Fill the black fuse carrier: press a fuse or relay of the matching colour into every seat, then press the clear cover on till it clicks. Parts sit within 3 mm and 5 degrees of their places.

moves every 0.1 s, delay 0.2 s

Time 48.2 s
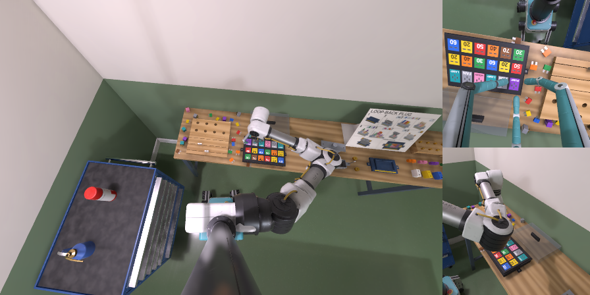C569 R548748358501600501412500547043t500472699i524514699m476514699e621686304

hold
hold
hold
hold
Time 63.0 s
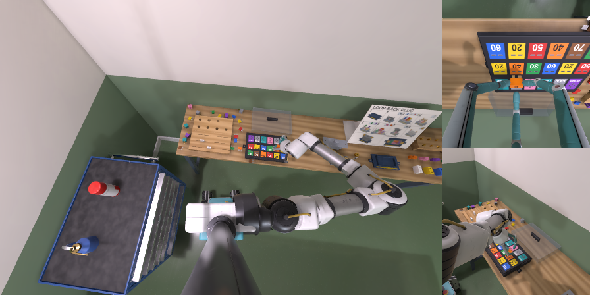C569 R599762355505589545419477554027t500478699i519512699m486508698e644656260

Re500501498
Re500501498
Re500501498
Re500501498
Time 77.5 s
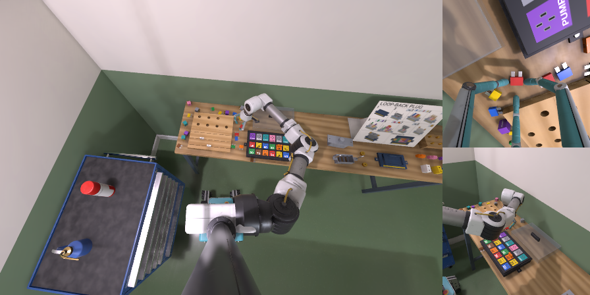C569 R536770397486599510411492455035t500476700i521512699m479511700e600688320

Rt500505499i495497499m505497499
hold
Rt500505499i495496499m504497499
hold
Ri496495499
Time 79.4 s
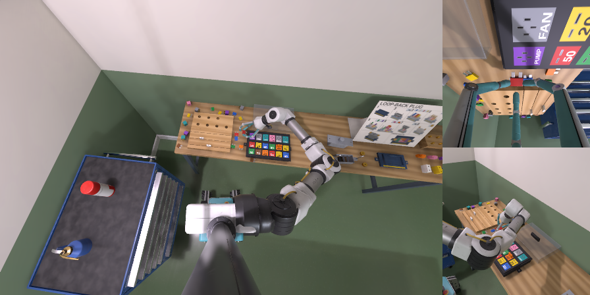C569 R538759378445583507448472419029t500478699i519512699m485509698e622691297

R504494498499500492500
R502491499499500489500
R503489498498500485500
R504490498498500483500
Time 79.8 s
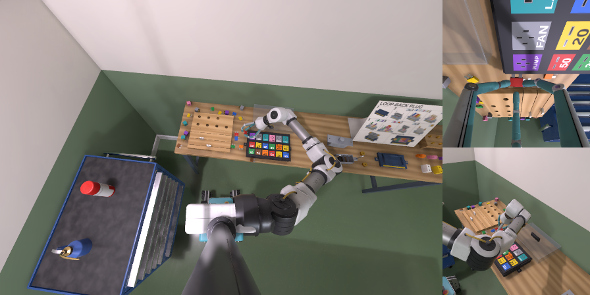C569 R541759378449586506447474419027t500479699i518512699m486508698e623690296

R506491498498500481500
R507493498498500481500i497494498
R506496499498500486500
R503496499
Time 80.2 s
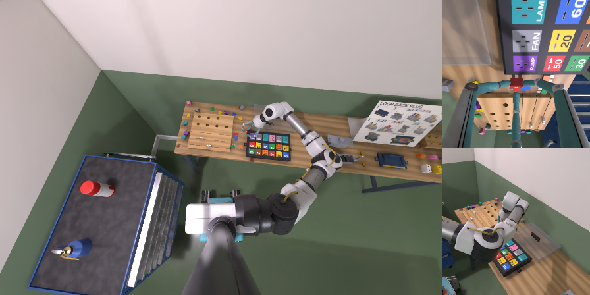C569 R544757377465594504443483420027t500479699i518512699m486508698e621686301

R499491498500501497500
R496485497500505499500
R498482490501519497500
R501484482502535496500
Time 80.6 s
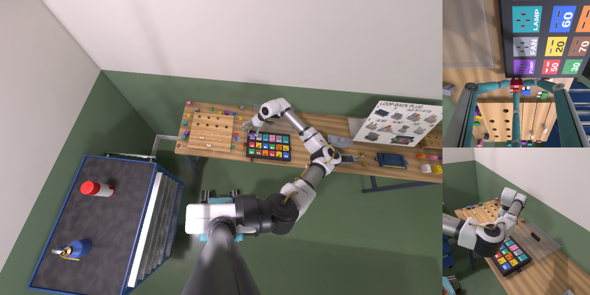C569 R546755377475597504440487421027t500479699i519512699m486508698e620683304

R505487475504547496500
R506489472506553498500
R507491472508555500500
R506492472509556502500
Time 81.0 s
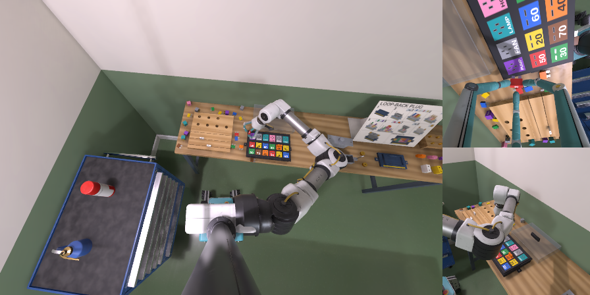C569 R548750372483597517412493454027t500479699i519512699m486508698e625680299

R507493472511556505500
R506492473512553507500
R505494478510542507500
R502496485508529506500
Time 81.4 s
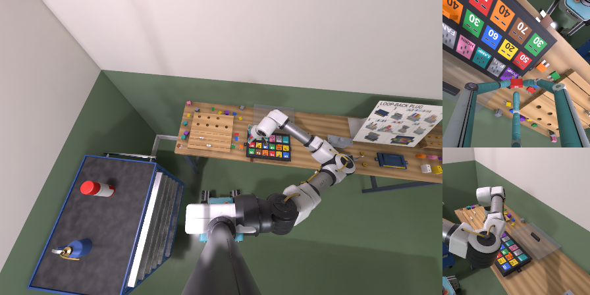C569 R551748365495594533400492506027t500479699i519512699m486508698e629680294

R500497491505519505500e499525484
R500498493504514504500e493545478
R501499492504513503500e487560472
R502499492505513503500e484560471
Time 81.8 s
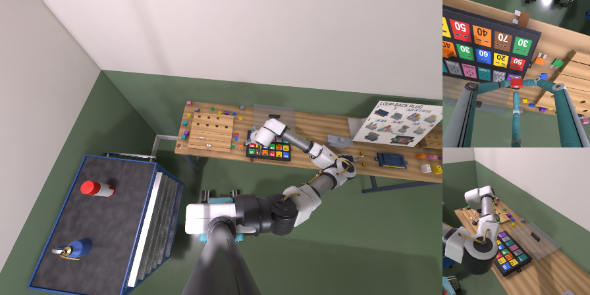C569 R552747361501590543410483539027t500479699i519512699m486508698e629687288

R503500492505513502500e483554472
R502505493504512502500e485542474
R502510495503509501500e489531477
R501510496e494518484
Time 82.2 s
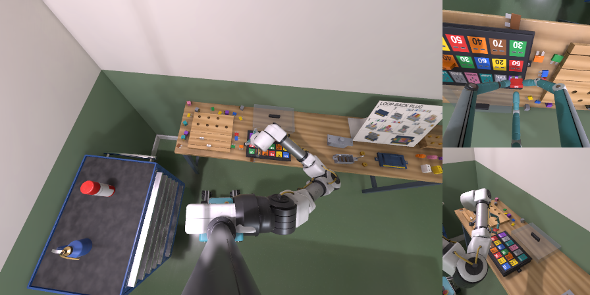C569 R553747360504589546416478549027t500479699i519512699m486508698e625701282

hold
R499502499501501500500
hold
hold
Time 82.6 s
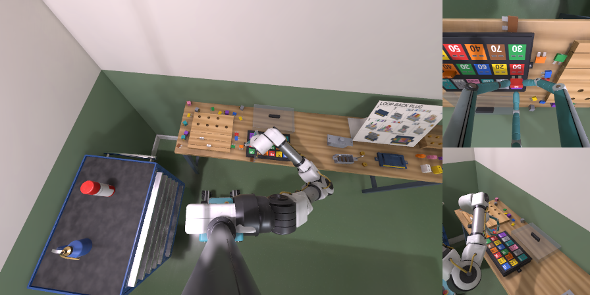C569 R554750359506588548419476554027t500479699i519512699m486508698e621710277

hold
hold
hold
R498498500
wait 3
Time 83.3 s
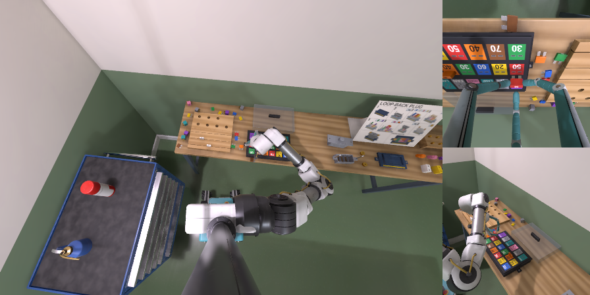C569 R554750359506587548419476554027t500479699i519512699m486508698e621710277

hold
R498504497503501499500e500505489
R498509496506501499500e498511481
R497511495e498512480
R498509497
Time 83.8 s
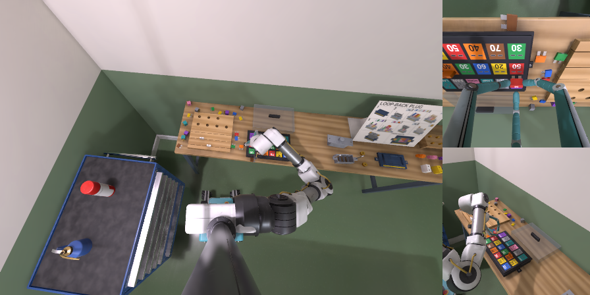C569 R554751359507586550419475554027t500479699i519512699m486508698e621712275

R499506499
R499504501
R499502501
R499501501
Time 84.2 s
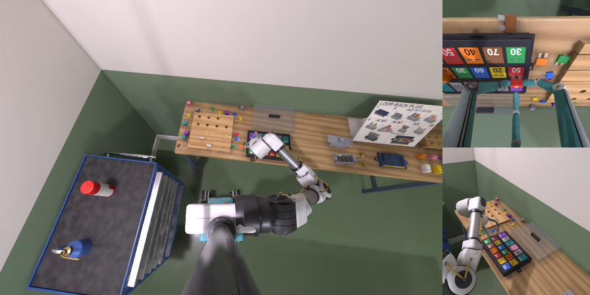C569 R554754359507585553419474553027t500479699i519512699m486508698e620714272

R499501501
R499502500
R499502499
R499503498e499504492
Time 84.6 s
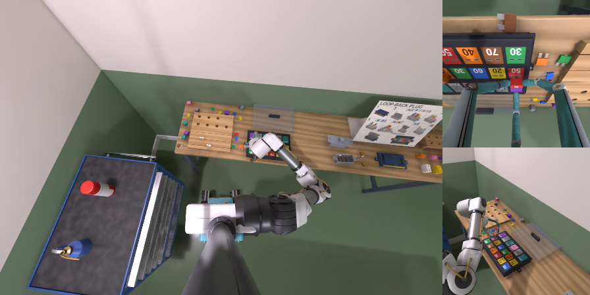C569 R554755359507585553420474553027t500479699i519512699m486508698e620714272

hold
hold
hold
hold
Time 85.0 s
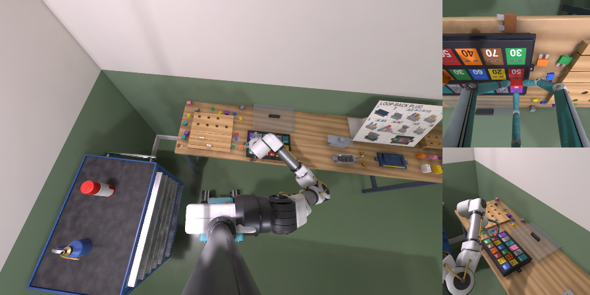C569 R554755359507585553420474553027t500479699i519512699m486508698e619716271

Rt500508498i492491498m505497499
R499500498t500512497i487488496m510495497
R499501498t500513496i485487495m511494496
R499501498
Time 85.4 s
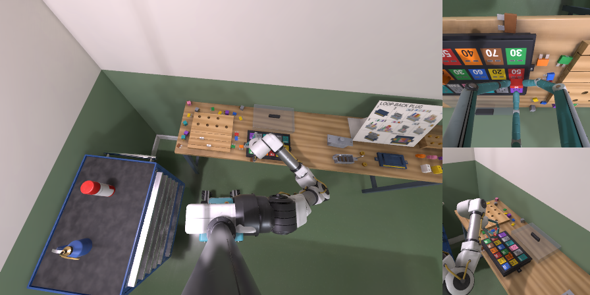C569 R554755359507585553420474553024t500479699i518512699m489506697e619716271

R498503498i486485495m503498499
R498504499i487485495
R498505499
R498506499
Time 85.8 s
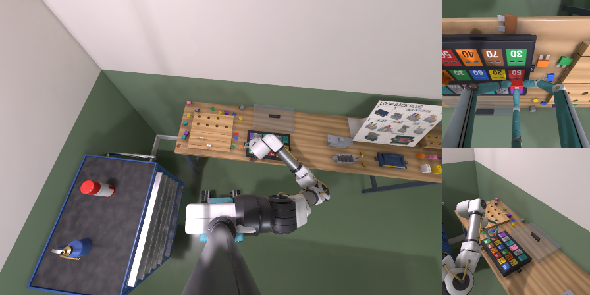C569 R554756359507585553419474553019t500481698i517513699m495503695e619716270

Rt500511497i488484494
hold
hold
Rt500508498i490489496m503499499
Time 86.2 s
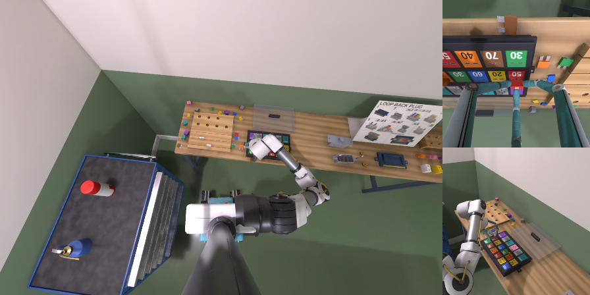C569 R554757359507585553419474553019t500481698i517513698m495503695e619716270

R498501499t500503499i497496499m501500499
Rt500499500i501500500m499500500
R498499500t500499500i501500500m499500500
Rt500498500i502500500m498501500
hold
Rt500499500
R499497499
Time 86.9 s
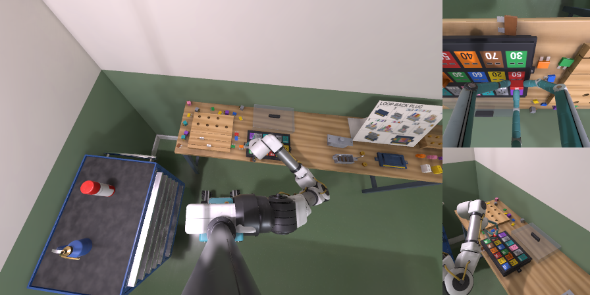C569 R554757359507585552419474553023t500478698i519514699m493504695e619716270

R499495499499500500500i499499500
R499492499497500500500i498499500
R499488501492500501500
R499486503486500501500
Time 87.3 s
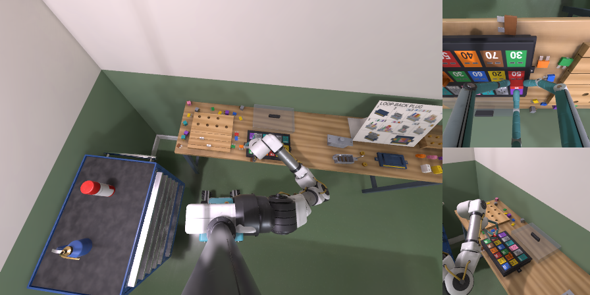C569 R554756359507585552419474553024t500477699i519514699m492505695e619716270

R499486505480500502500
R499488506477500503500
R499492505475499504500t500501500i500499500m495503501
R499495504477499504500t500500501i501499501m490505503
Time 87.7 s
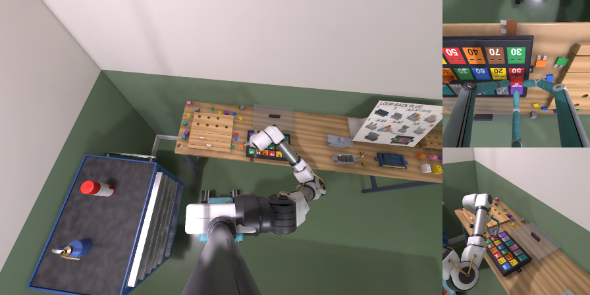C569 R554753359506592538420482557023t500477699i518513699m492505695e616716277

R499497502483499502500t500499501i502499501m490506504
Rm493504503
Ri501500500m496502501
hold
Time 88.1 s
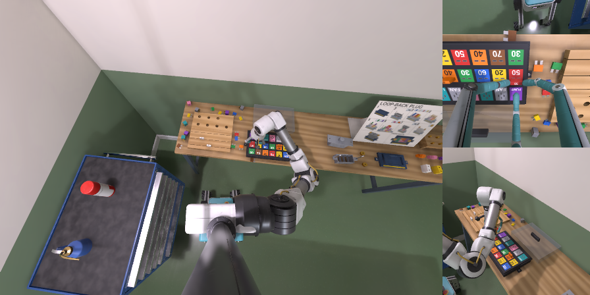C569 R554752359502599515420492559032t500477699i520512700m482510699e610715288

hold
hold
Rt500505500i495497500m504498500
R499500499t500510500i491494500m509495500
Rt500509497i488493496m511494497
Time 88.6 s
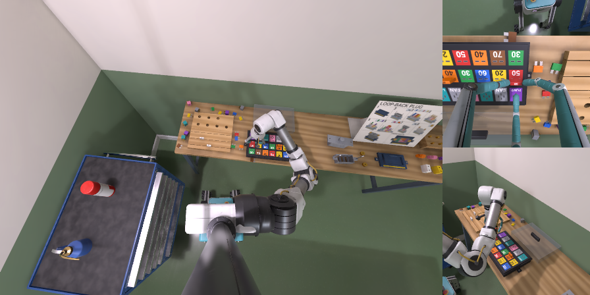C569 R554752359502599514420493559032t500478699i519512700m480511699e609715290

R499500499501501500500t500501500i499499500m500500501
Rt500501501i500500501m501500501
R499500499t500510497i487493495m513492495
R500503499500500500500t500501500i499500500m501499500
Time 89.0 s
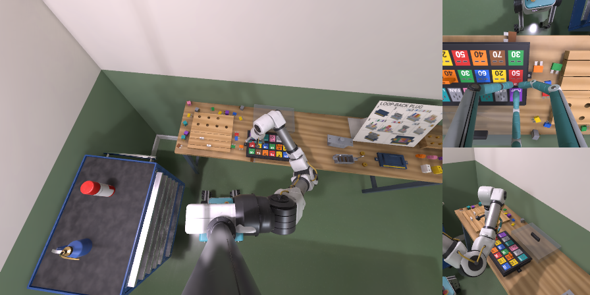C569 R554753359502599514420493560017t500485699i512507698m487508699e609715290

R500508499t500506499i493496498m507496498
R500512498t500496502i506504503m495504503
R499514498t500497502
R498513498t500493503i506503503m495503502
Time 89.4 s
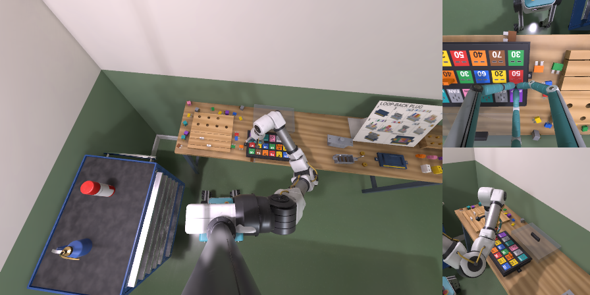C569 R554754359502599514420493560002t500492697i506503697m494503697e610716289

Rt500493503i507504503
R499508500t500491503i508504503
Ri509504503
Rt500490504i509505504
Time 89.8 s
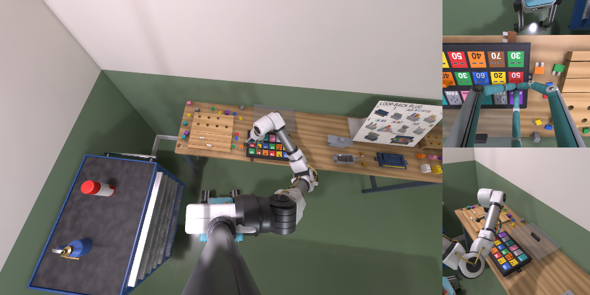C569 R554756359502599514420493560007t500492698i507504698m489507700e610716289

Rt500489504i510505504
Rt500488504i510506504
Rt500488504i511506504
Rt500487505i511506505
Rt500486505i511507505
Rt500486505i512507505
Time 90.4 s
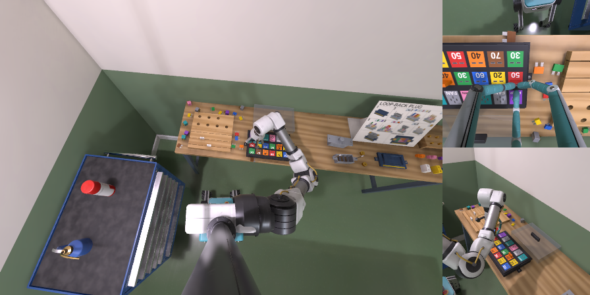C569 R554755360502599514420493560009t500490698i509505698m489507700e610716289

hold
Rt500489504
hold
Ri508504503
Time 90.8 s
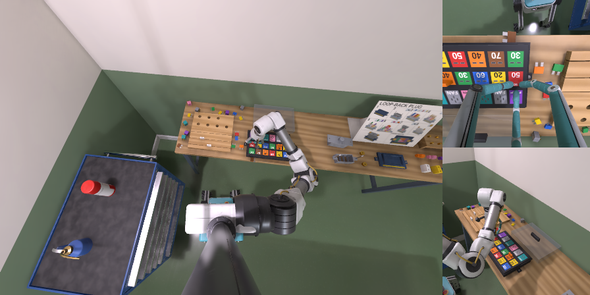C568 R555755360502599514420493560016t500485700i513507700m489507700e610716290

Ri505503502
Rt500492503i494497498
Rt500492502i492496497
Rt500504499i493497498
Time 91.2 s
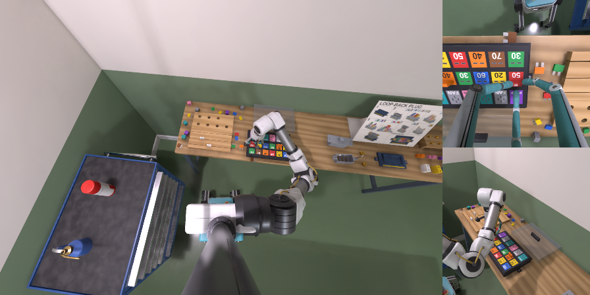C568 R555755359503599514420494560023t500481702i520511702m489507700e610716290

Rt500508497i492497498
R499497499t500506497i495498498m497502500
R499488500t500499497i500501497m492504500
R497479503500497500500t500491497i506504497m488507500
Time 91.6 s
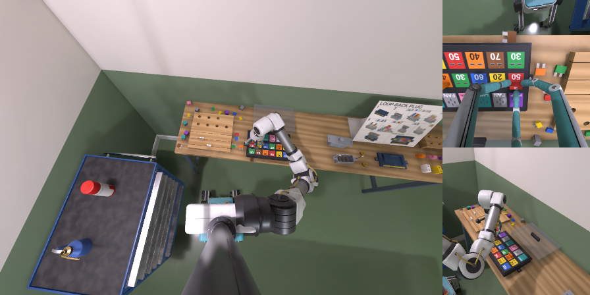C569 R554758359502599514420493560022t500480702i516509701m489507700e610717288

R493475515499484501500t500490498i508505498e502483521
R487479530497468502500i507504500e506466534
R484486544496454503500t500499501i503502501m498501500e504460541
R482491552496446504500e495464543
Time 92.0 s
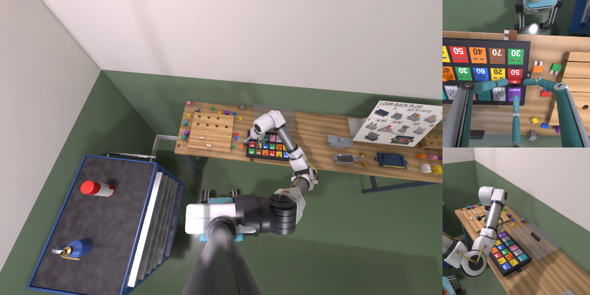C569 R553752361500599513415493553042t500471698i523513698m477513700e609715290

R482495554498442505500
R481496555500441507500
R480497556502440508500t500501500
R480497556504440510500
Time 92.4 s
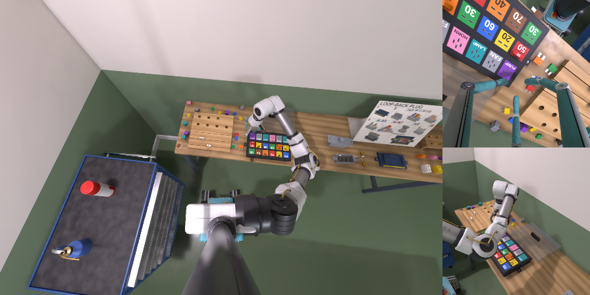C569 R547750377490599505401490497044t500471699i525515699m476514700e608704304

R480497556506440511500
R481498555508441512500
R482498554509444512500
R483499549510449512500
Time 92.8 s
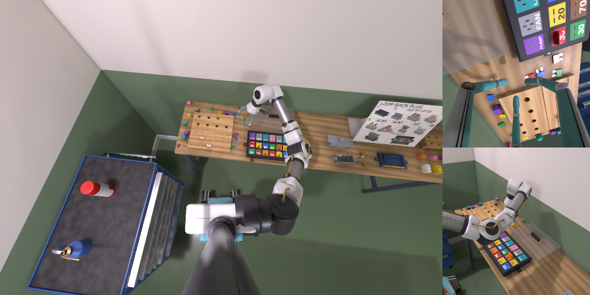C569 R539749397476597496432480429044t500472699i525515699m476514700e594695321

R487505537508461509500
R491511523506474507500
R496511510504487503500
hold
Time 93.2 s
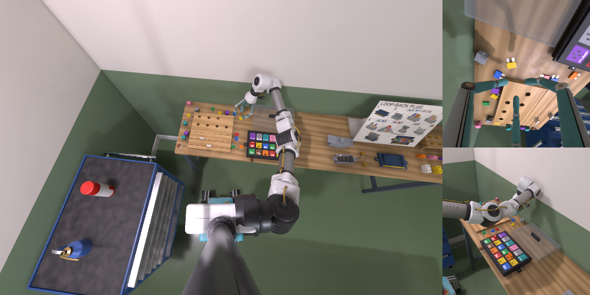C569 R534750409468594490473481406044t500472699i525515699m476514700e583688329

hold
hold
hold
hold
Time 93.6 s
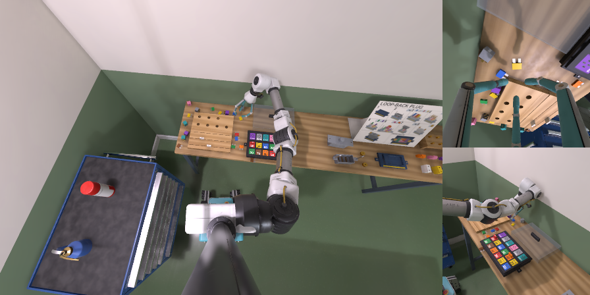C569 R534752411467594490481483403044t500472699i525515699m476514700e579687331

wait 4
R500506497
R500514497500499500500
R500523497500498500500
R500528497
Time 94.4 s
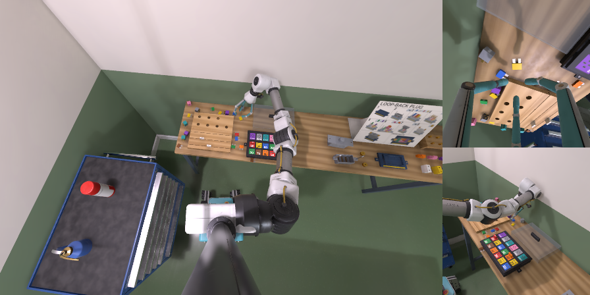C569 R534754411467594490481483403044t500472699i525515699m476514700e579688331

R500530497500498500500
R500529497
R500525498501499500500
R500521498
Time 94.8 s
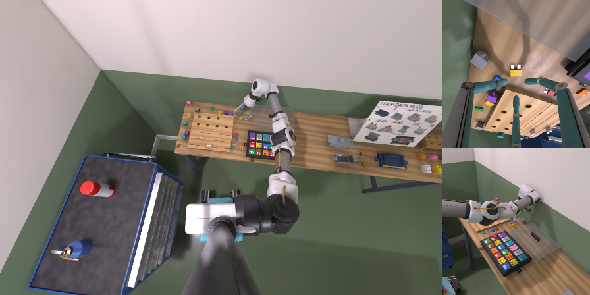C569 R534764411467594489483482403044t500472699i525515699m476514700e577690331

R499513498
R499506498
hold
Ri500499501
